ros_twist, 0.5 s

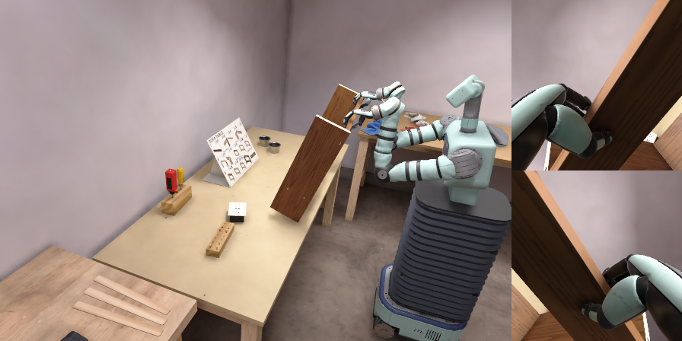R 547 -169 1212, 47 -20 -86, 88 4 47, 12, tips 12 26 103, 17 51 105, 4 51 105. L 545 168 1212, 46 21 -86, -88 4 -46, 12, tips 13 -27 103, 18 -52 105, -1 -52 105. Base. Camera 407 1737 1787, 30 -83 -47, -93 -36 4

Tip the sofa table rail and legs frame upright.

right_twist: {linear: {x: 0.137, y: 0.000, z: 0.032}, angular: {x: 0.00, y: 0.18, z: 0.02}}
right_gripper: {position: 0.000}
right_thumb: {thumb_x: 0.002, thumb_y: -0.001, thumb_z: -0.001}
right_index: {index_x: 0.000, index_y: 0.000, index_z: 0.000}
right_middle: {middle_x: 0.000, middle_y: 0.000, middle_z: 0.000}
left_twist: {linear: {x: 0.139, y: 0.000, z: 0.032}, angular: {x: 0.01, y: 0.15, z: -0.03}}
left_gripper: {position: 0.000}
left_thumb: {thumb_x: 0.000, thumb_y: 0.000, thumb_z: 0.000}
left_index: {index_x: 0.001, index_y: 0.002, index_z: -0.003}
left_middle: {middle_x: 0.000, middle_y: 0.002, middle_z: -0.001}
cmd_vel: {linear: {x: 0.000, y: 0.000}, angular: {z: 0.000}}
